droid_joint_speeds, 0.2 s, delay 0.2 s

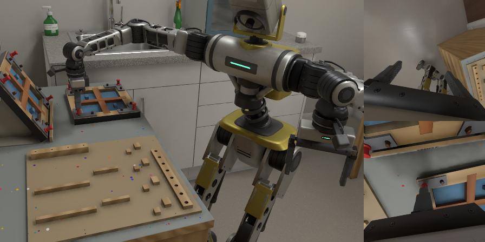R joints 102 89 -109 90 -90 82 26, 360 -538 75, 0 0 -100, -44 -90 0, 0. L joints 97 85 -79 120 -80 106 -119, 330 370 204, 0 0 -100, 42 -91 0, 110. Torso joints 369. Base. Camera 1069 597 671, -68 -58 -45, -67 74 6

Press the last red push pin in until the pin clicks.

[-0.16, 0.03, -0.09, -0.01, 0.00, -0.25, -0.03, 1.00, 0.00, -0.02, 0.00, 0.00, 0.00, 0.01, 0.02, 0.00, -0.001, 0.000, 0.000, 0.00]
